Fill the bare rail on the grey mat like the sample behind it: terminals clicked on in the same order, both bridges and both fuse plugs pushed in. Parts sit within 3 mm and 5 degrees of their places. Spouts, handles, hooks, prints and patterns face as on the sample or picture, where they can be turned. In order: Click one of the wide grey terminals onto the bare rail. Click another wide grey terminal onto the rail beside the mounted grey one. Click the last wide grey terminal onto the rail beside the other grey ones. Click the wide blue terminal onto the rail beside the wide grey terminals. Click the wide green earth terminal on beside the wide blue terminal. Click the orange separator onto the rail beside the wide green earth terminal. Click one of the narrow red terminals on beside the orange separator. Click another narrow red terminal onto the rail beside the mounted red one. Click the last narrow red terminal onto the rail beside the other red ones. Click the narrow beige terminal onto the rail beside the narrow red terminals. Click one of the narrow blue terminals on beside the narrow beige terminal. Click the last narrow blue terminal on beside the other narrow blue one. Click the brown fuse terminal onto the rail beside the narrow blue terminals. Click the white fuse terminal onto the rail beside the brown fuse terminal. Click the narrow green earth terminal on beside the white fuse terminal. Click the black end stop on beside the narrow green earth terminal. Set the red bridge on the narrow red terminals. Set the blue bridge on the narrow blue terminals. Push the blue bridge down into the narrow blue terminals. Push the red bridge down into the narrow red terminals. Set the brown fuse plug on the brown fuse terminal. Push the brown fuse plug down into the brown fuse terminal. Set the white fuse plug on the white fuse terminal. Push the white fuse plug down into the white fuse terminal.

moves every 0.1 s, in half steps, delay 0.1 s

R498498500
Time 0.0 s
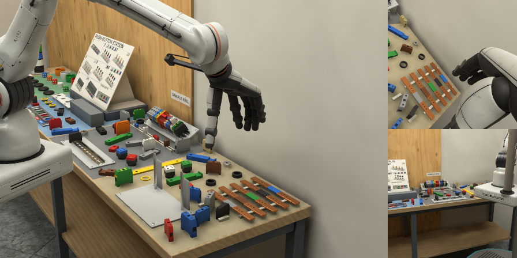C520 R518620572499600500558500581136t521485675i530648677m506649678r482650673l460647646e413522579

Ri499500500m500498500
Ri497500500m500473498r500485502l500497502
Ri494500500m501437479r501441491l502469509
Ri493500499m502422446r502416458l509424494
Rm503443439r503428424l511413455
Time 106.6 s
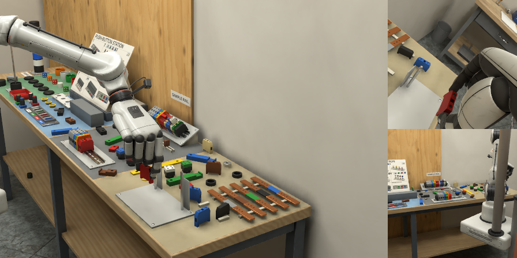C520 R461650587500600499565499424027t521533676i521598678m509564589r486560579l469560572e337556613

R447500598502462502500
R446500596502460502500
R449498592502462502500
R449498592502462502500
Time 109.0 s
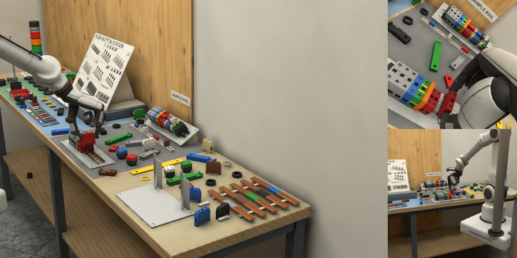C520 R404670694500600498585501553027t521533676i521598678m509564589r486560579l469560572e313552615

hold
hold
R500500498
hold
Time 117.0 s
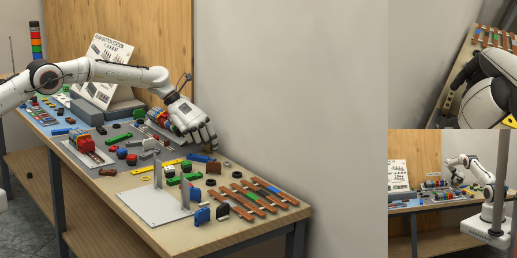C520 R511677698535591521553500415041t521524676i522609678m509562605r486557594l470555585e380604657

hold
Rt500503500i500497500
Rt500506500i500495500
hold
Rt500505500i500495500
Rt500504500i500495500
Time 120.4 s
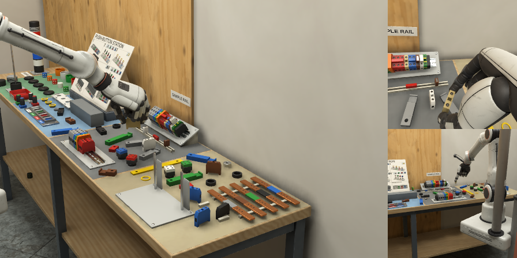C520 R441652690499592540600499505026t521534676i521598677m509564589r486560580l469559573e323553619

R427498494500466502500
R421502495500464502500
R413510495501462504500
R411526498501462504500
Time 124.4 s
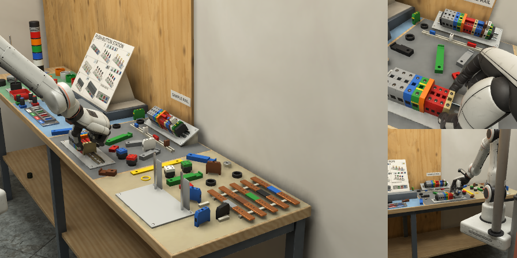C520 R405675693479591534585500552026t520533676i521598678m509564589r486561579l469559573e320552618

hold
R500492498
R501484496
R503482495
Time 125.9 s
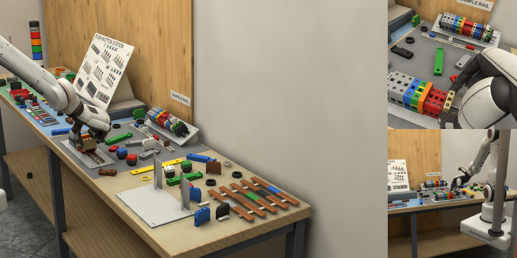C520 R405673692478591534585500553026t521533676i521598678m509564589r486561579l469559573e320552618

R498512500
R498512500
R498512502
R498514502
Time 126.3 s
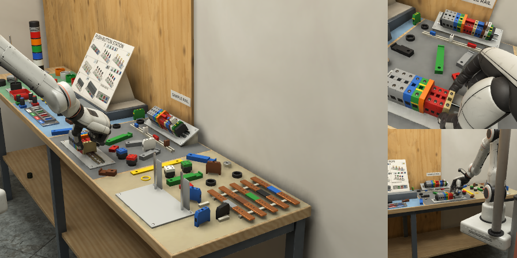C520 R405676693478591534585500553026t521533676i521598678m509564589r486561579l469559573e322552618

R498520500
R498526500
hold
R497524503
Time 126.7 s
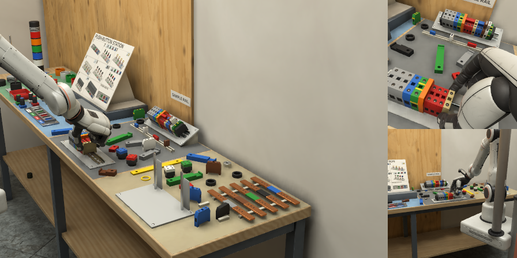C520 R405676693478591535585500553027t523532676i522597677m509564589r486561579l469559573e323553619

hold
hold
R496508501
R496496501
R498494500500500500500
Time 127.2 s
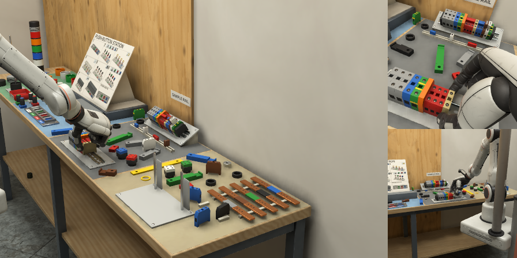C520 R405676693478591535585500553027t522532676i522597677m509564589r486561579l469559573e322553618

R498492500
hold
hold
hold
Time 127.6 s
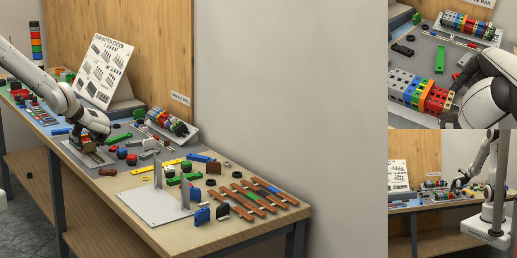C520 R405675693478591535585500553027t521533676i521597677m509564589r486561579l469559573e321553618

hold
hold
hold
R498500498
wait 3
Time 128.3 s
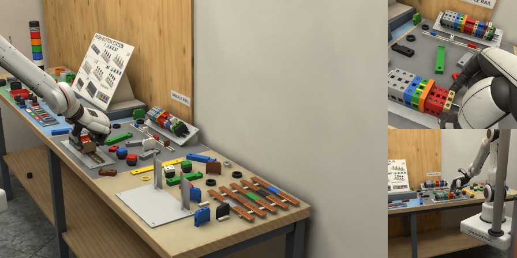C520 R405675693478591535585500553027t521533676i521598677m509564589r486561579l469559573e321552618

R500492498
R501486496
R503484495
R503486495
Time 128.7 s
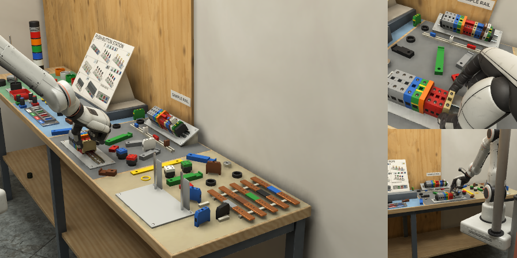C520 R405673692478591535585500553027t521533676i521598677m509564589r486561579l469559573e320552617

hold
hold
Rt504527493
hold
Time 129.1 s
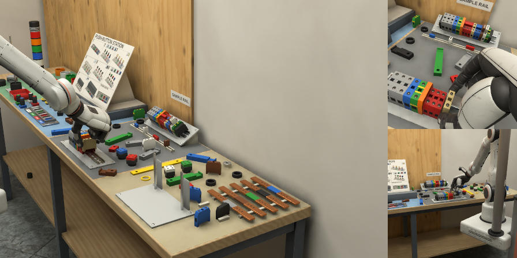C520 R405672692478591535585500553027t522533676i521598677m509564589r486561579l469559573e319552617

hold
R498502500
R498506502500500502500
R498508502
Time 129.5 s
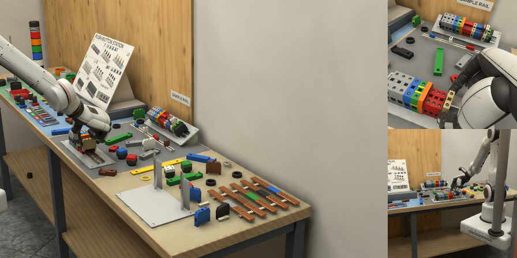C520 R405673692477591535585501553027t523533676i521597677m509564589r486561579l469559573e320552617

R498508502
R498508502
R498510502
R497514503
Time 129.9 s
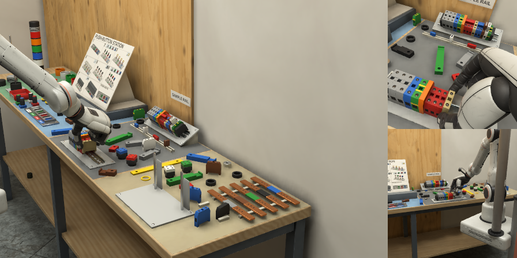C520 R405675693477591535585501553027t522533676i521598677m509564589r486561579l469559573e322552618

R496516501
R496518501
R496522501
R496522501t502527493
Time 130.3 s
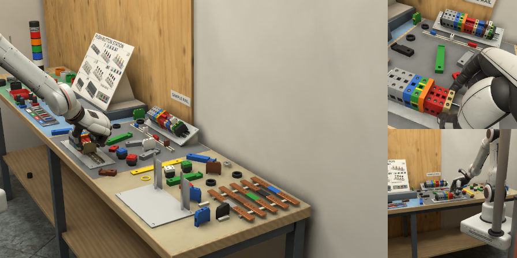C520 R405676693478591535585500553026t523533676i522597677m509564589r486561579l469559573e323553619

hold
hold
R496508501
R496498499
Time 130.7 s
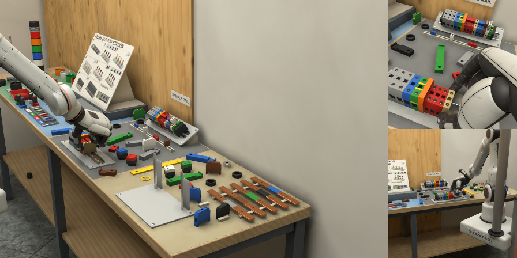C520 R405676693477591535585500553026t523533676i522597677m509564589r486561579l469559573e323553619

R498496500
R498496500
hold
hold
Rt501514497i502487497
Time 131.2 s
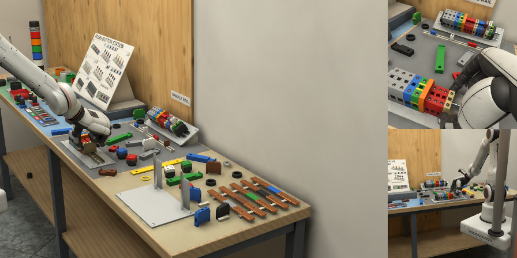C520 R405676693478591535585501553026t521533676i521598677m509564589r486561579l469559573e322553618

R498500498498500498500t501500500i501500500
R496498501490500494500t500499500i500501500
R495498503481500490500t500498500i500501500
R495498503478500486500t500498500i500501500
R495496503478500485500t500497500i500501500
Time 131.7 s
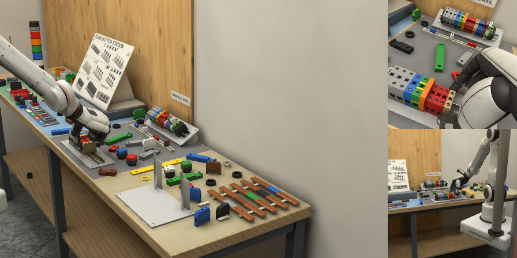C520 R404676693482595526585501553030t521531676i521601678m509564589r486561579l469559573e318552618

R495498503478498486500t500495500i500506500m500499506r500500504l501498503
R497496505483498489500i500507500m500498510r500498505l501496505
R499498504486500491500i500506500m500499512r500497510l500499506
R498498502488500492500i500502500m500500509l500499504
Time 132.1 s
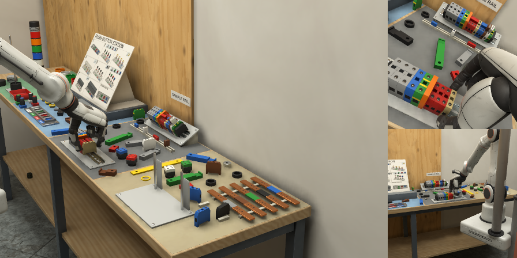C520 R404676693491599513585501553037t521526676i521607678m509562597r486559584l469556576e316552617

R497498503488500492500m500500506r500500505
R497498503488500492500i500499500r500500503l501500502
R497498505488500492500m500500502r500500503l501501504
R498498502488500492500r500500503l501500502
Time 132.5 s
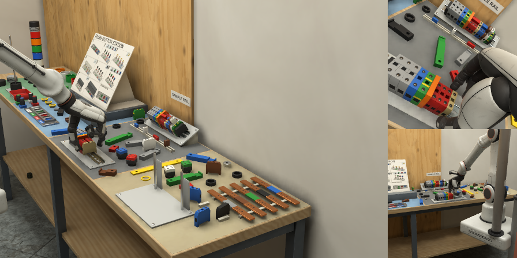C520 R404676693497600504585501553038t522526676i521608678m509562604r486558591l469556580e315552617

R500498500492500494500r500500502l500500502
Rl500499502
hold
hold
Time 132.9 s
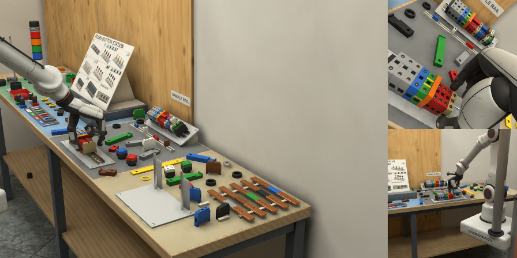C520 R404676693500600499585500553038t522526676i521608678m509562605r486558593l469556584e315552617

Rl501500501
Rt500502500i500498500
Rt500503500i500497500l501500500
R501500496t500512499i501489499m500500497r500500497l501500498
Rt500501500i500499500m499500500r500499500l501500500
Rt500510499i501490499m500500498r500500498l500500499
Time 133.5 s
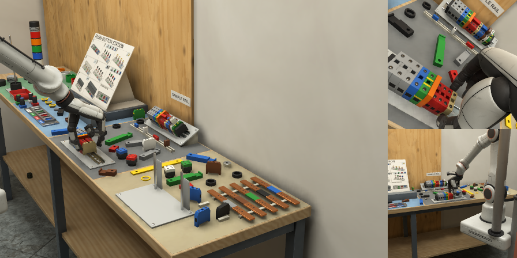C520 R404676693500600499585500553028t522532676i522602677m509562604r486558592l470556583e315552617

R500498500t500495501i500504501m500500502r500500502l500500501
Rl500500501
Rt500501500i500498500
Rt501515498i501485497m500500497r500500497l500500498
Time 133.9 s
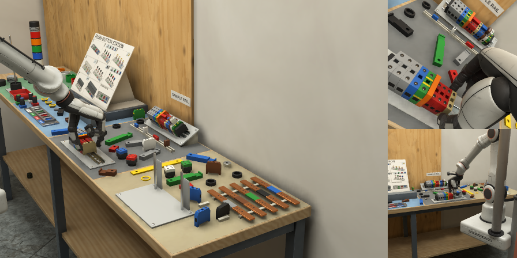C520 R405676693500600499585500553033t522529677i522605678m509562605r486557593l470556584e315552617

Rt502526495i503474494m500499495r500500496l501500496
Rt500501500i500498500m500500501r500500501l501500500
Rt501510498i501489498m499500500r500501500l501500500
Rt501521495i502479495m500501497r500501497l500501497
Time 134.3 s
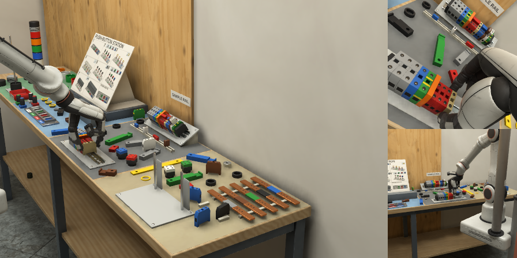C520 R405676693500600499585500553026t522533676i522600678m509561603r486557592l470556583e315552617

Rt502526493i503474493m500500495r500500496l501500496
Rt502527493i503473493m500500495r500500496l501501496
Rm500500496r500501496l501501497
Rm500500496r500501496l500501497
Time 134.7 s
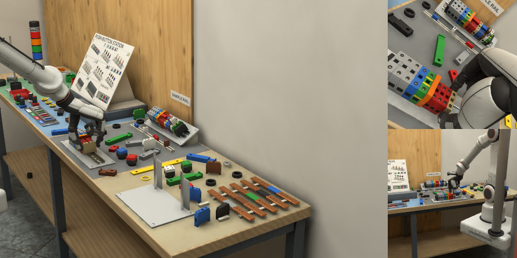C520 R405676693500600499585500553025t522534676i522599678m509562597r486558587l470557578e315552617

Rm500500496r499501496l500501497
Rm500500496r499501496l500501497
Rm500500496r499501496l500501497
R500496498
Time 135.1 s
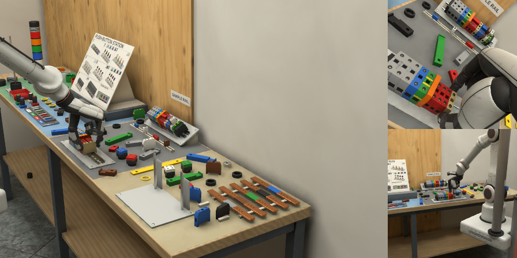C520 R405676693500600499585500553025t522534676i522599678m509562592r486559582l469558574e315552617

R500494498m500502498r500502498l500501498
R500492498
hold
hold
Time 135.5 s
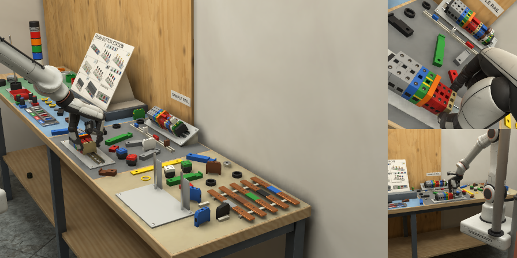C520 R404675693500600499585500553026t522534676i522599678m509564590r486561580l469559572e315552617

R500496500t501520495i502480495m500500499r500501499
Rt501507499i501493499m500500499r500500499
R500480500t500499500i500501500m500500501r500499500
R500460498t500499500i500501500m500500501
R502430498t500498500i500502500
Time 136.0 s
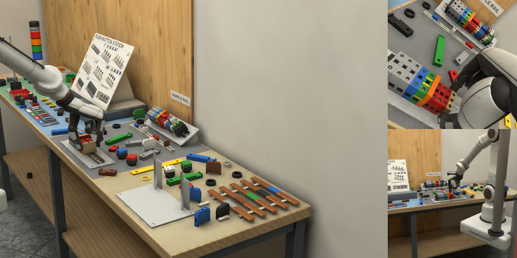C520 R405673693500600499585500553028t522533676i522600678m509564590r486560580l469559572e313552615

R503414495t500495500i500505500m500499503r500499502l500499502
R511402485498498500500t500491500i500508500m500499508r500499506l501498505
R522402470498496502500i500507500m500500508r500499505l500498504
R540416450500496502500m500500509r500498509l501498507
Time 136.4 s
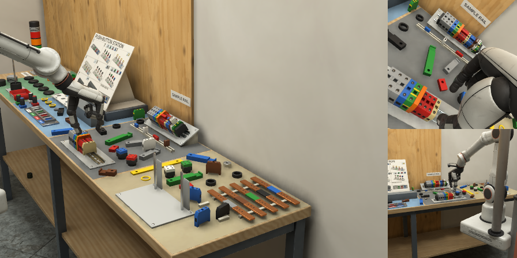C520 R406654690501600499585500553036t522527676i522606678m509563595r486559584l469558575e305552609

R554438432500496500500m500499507r500499507l500499505
R565464417498496500500m500499506r500499506
R568484413r500500503l501500502
R572498410498498500500r500500502l501500502
